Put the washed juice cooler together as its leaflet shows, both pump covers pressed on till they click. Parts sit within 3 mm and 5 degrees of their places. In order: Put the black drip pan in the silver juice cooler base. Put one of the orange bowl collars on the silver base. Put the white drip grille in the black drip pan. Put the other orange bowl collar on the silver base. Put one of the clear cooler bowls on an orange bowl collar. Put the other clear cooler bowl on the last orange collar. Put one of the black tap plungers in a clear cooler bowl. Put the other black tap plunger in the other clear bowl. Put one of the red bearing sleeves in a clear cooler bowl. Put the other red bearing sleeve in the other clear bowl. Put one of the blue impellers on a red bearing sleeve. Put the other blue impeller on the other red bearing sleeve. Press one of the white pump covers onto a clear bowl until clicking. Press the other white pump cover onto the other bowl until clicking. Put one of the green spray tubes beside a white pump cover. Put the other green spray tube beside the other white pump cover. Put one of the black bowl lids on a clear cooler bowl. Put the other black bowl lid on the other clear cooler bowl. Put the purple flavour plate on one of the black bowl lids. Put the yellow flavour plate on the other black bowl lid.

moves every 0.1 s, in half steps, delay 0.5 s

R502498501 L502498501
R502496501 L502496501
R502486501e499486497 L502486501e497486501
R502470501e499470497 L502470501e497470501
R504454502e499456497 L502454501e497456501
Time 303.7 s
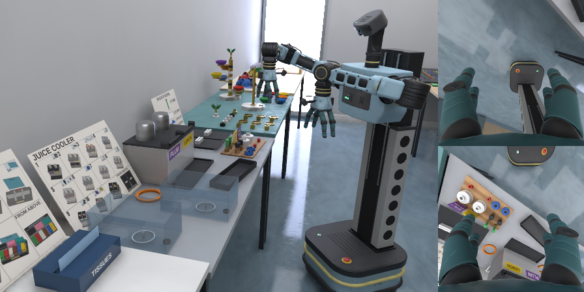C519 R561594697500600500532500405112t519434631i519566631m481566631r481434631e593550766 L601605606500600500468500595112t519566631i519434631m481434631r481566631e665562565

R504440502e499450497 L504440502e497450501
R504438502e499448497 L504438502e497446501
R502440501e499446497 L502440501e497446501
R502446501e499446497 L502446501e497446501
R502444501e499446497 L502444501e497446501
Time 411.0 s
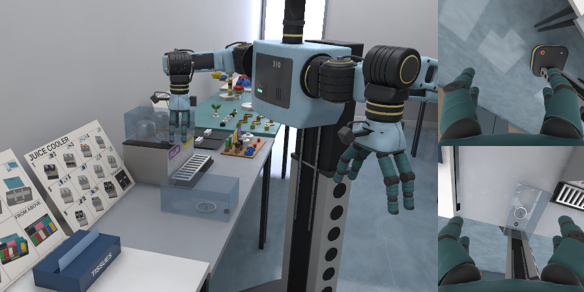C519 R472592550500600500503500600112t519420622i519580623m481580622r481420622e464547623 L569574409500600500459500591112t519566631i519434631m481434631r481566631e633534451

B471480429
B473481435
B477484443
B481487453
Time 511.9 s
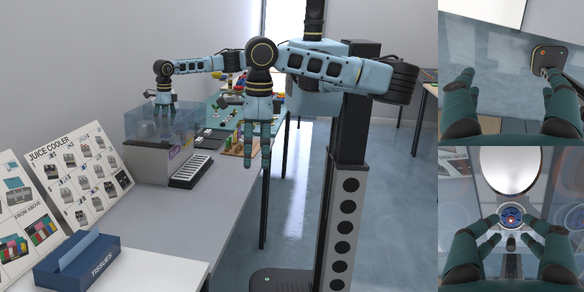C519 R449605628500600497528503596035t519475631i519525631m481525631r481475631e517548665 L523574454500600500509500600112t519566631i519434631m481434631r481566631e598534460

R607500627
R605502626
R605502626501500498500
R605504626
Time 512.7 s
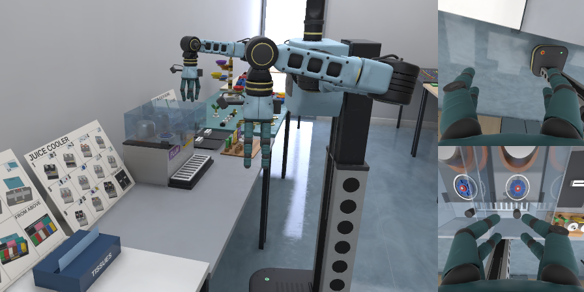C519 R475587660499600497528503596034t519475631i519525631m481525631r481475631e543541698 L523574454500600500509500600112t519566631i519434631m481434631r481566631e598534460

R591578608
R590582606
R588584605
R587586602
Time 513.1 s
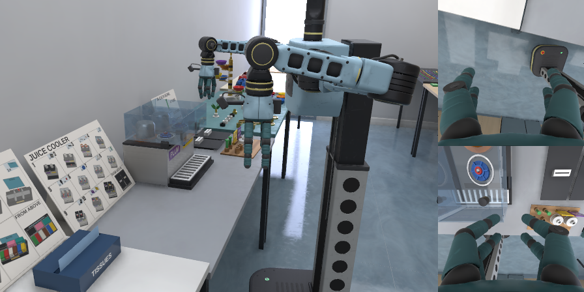C519 R493589681499600497528503596034t519475631i519525631m481525631r481475631e566540707 L523574454500600500509500600112t519566631i519434631m481434631r481566631e598534460

R586586604e556490493
R586586604504500502500e545496492
R586586604
R587586602
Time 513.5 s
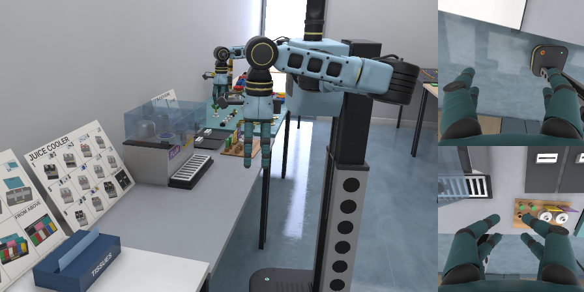C519 R507600698500600498528502596034t519475631i519525631m481525631r481475631e584538709 L523574454500600500509500600112t519566631i519434631m481434631r481566631e598534460

R587584602
R587584602
R582580598503502499500
R573572589
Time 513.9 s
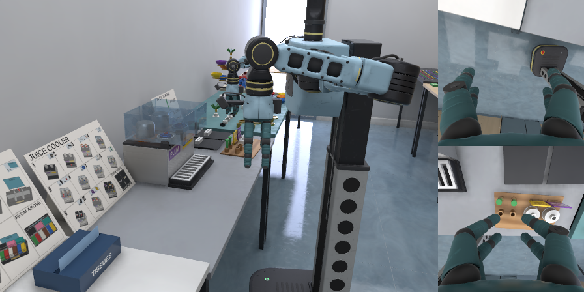C519 R523617719500600498527502596034t519475631i519525631m481525631r481475631e594536708 L523574454500600500509500600112t519566631i519434631m481434631r481566631e598534460

R557556568504500500500
R537538548
R521520525
hold
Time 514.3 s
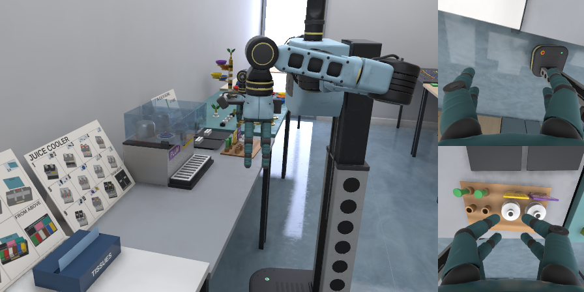C519 R538632736500600498527502596034t519475631i519525631m481525631r481475631e596537707 L523574454500600500509500600112t519566631i519434631m481434631r481566631e598534460

hold
hold
hold
hold
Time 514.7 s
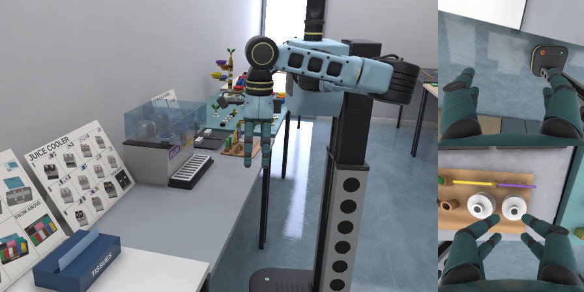C519 R549643750500600499528501596034t519475631i519525631m481525631r481475631e591540708 L523574454500600500509500600112t519566631i519434631m481434631r481566631e598534460

R497500497
R497502497
R497502497
R499500497
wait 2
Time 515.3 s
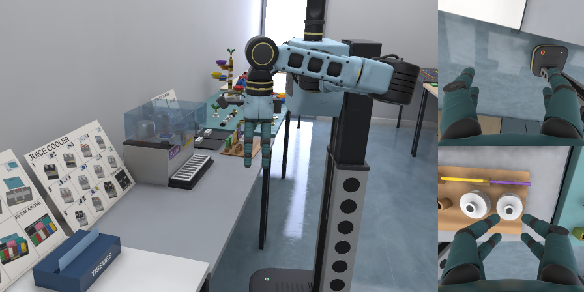C519 R550644751500600500528500596034t519475631i519525631m481525631r481475631e590540708 L523574454500600500509500600112t519566631i519434631m481434631r481566631e598534460

R501510498
R502522496500502500500
R502538496
R503546497
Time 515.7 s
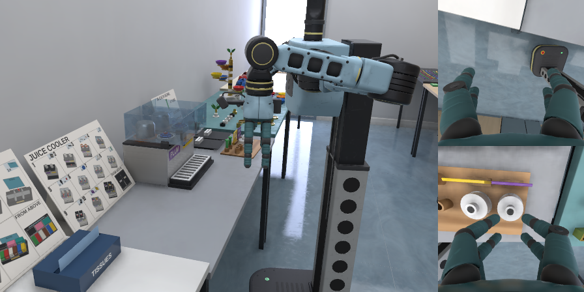C519 R550644751500600500528500596034t519475631i519525631m481525631r481475631e590540708 L523574454500600500509500600112t519566631i519434631m481434631r481566631e598534460

R503546499
R503538499
R501524498
hold
hold
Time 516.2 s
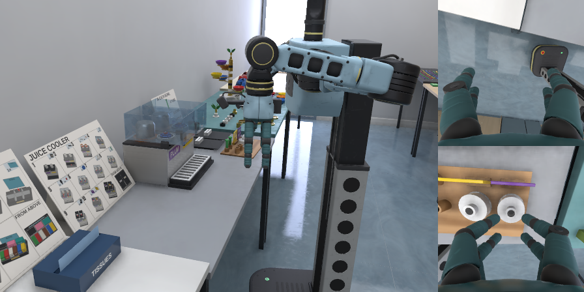C519 R550648750500600500529500596034t519475631i519525631m481525631r481475631e588541709 L523574454500600500509500600112t519566631i519434631m481434631r481566631e598534460

Rt500505500i500495500m500495500r500506500
Rt500502499i500496499m500496499r500504499
Rt500508498i500487497m500487497r500513497
Rt500513496i500479493m500480493r500520493
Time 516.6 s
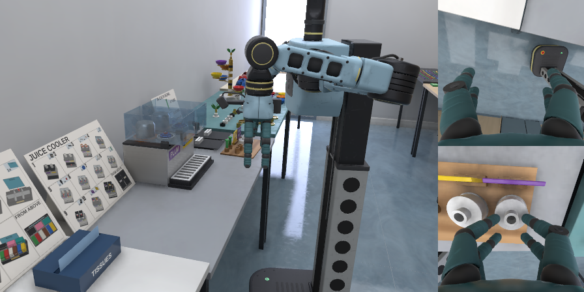C519 R550655750500600500529500596034t519475631i519525631m481525631r481475631e583545709 L523574454500600500509500600112t519566631i519434631m481434631r481566631e598534460

Rt500514496i500479492m500480492r500520492
Rt500513496i500482493m500485494r500515494
Rt500509498i500488496m500498500r500502500
Rt500504500i500494499m500504503r500496503
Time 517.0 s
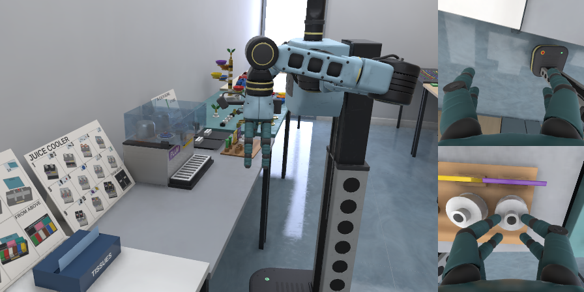C519 R550655750500600500529500596029t519478631i519523631m481522631r481478631e583545709 L523574454500600500509500600112t519566631i519434631m481434631r481566631e598534460

Ri500493498
R502500501m500502501r500498501
hold
hold
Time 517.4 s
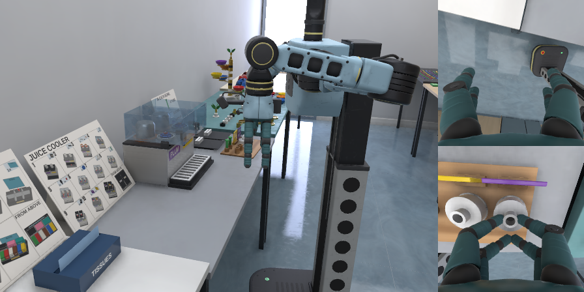C519 R550655750500600500529500596017t519483629i519516629m481506626r481494626e583545709 L523574454500600500509500600112t519566631i519434631m481434631r481566631e598534460

R500484500t500507497i500488496m500497498r500503498
R500462500t500509497i500486495m500495498r500505498
R499424497r500505498
R495396491t500507498i500489496m500499500r500501500
R478380472t500508497i500487495m500497499r500503499e576462489
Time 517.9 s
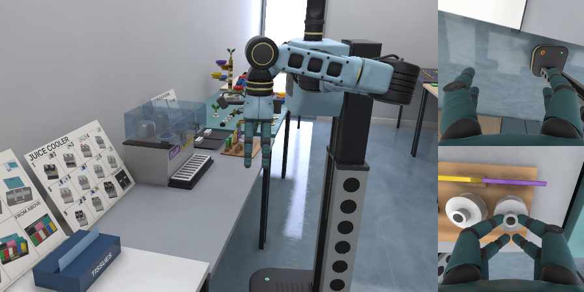C519 R550655750500600500529500596019t519482630i519517630m481509628r481491628e583545709 L523574454500600500509500600112t519566631i519434631m481434631r481566631e598534460

R453378449t500510497i500484494m500495498r500505498
R429392430t500511496i500482493m500493497r500507497
R416406415t500513495i500480491m500491495r500509495
R407416406
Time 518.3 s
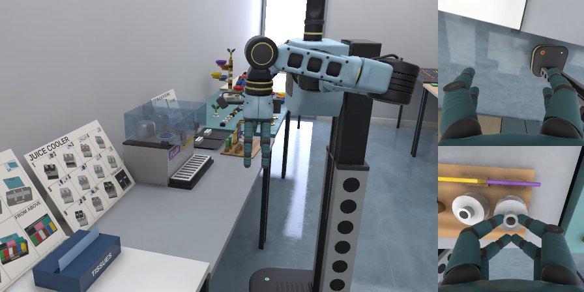C519 R550649750500600500529500596018t519483630i519516630m481507627r481493627e587542709 L523574454500600500509500600112t519566631i519434631m481434631r481566631e598534460

R404418403t500515495i500479491m500490495r500510495
R404418403
R405420401
R407420402
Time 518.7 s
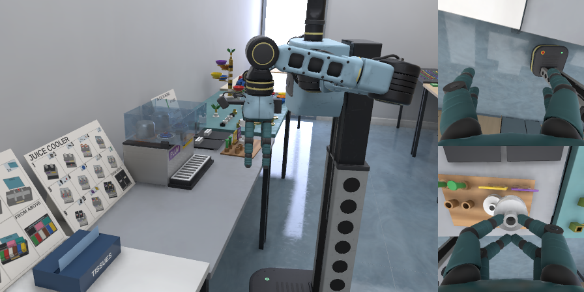C519 R543629743500600500529500596017t519483630i519516630m481506627r481494627e599536707 L523574454500600500509500600112t519566631i519434631m481434631r481566631e598535460

R406420403
R406420403t500512495i500479491m500491496r500509496
R404420403i500480492m500492497r500508497
R407420402
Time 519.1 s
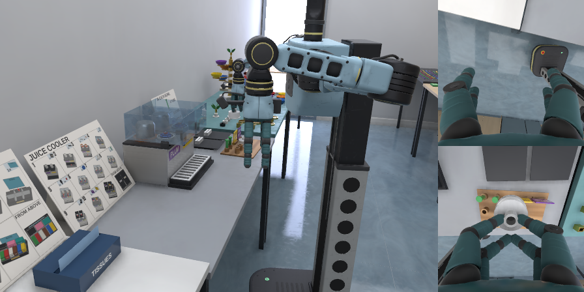C519 R527615727500600501529499596016t519484630i519516630m481506627r481494627e597535707 L523574454500600500509500600112t519566631i519434631m481434631r481566631e597535460

R407420402e393510492
R407422402t499510496i500481492m500493496r500507496e386504484
R405426401i500482493m500494497r500506497e382498474
R402442397i500483493e376494462
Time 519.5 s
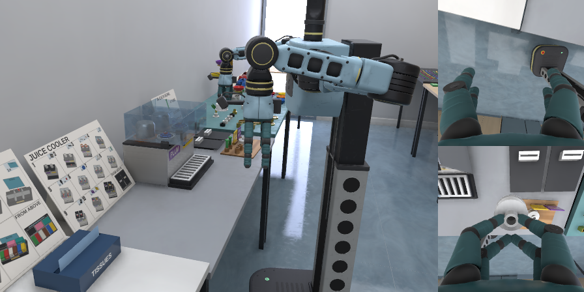C519 R510601710500600500529499596016t519484630i519516630m481506627r481494627e586538709 L523574454500600500509500600112t519566631i519434631m481434631r481566631e598535460

R399464394r500505497e378496450
R402502397t500509497i500482493m500495498
R410540405
R429584425t500510497
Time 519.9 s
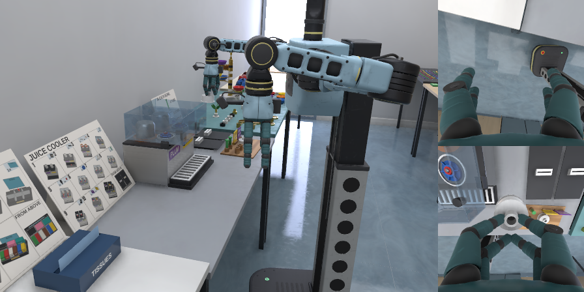C519 R494587693500600500529500596017t519484630i519517631m481506627r481494627e568540708 L523574454500600500509500600112t519566631i519434631m481434631r481566631e598534460

R450612446
R474614470
R490600489i500484494r500505498
R500570500
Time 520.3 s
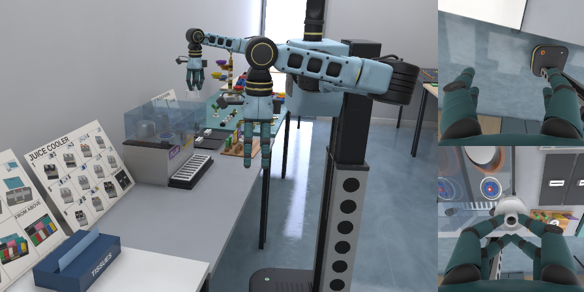C519 R476580675501600500529500596017t518484630i519517631m481506627r481494627e546539700 L523574454500600500509500600112t519566631i519434631m481434631r481566631e598535460

R503546503t500509496i500485494m500496498r500504498
R504524502t500509497
R504510502i500486495m500497499r500503499
Ri500484494m500496498r500504498
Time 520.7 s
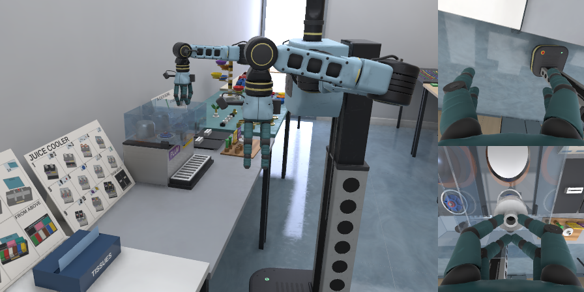C519 R465596664502600500529499596017t518483631i519516630m481506627r481494627e536545692 L523574454500600500509500600112t519566631i519434631m481434631r481566631e598535460

hold
hold
hold
hold
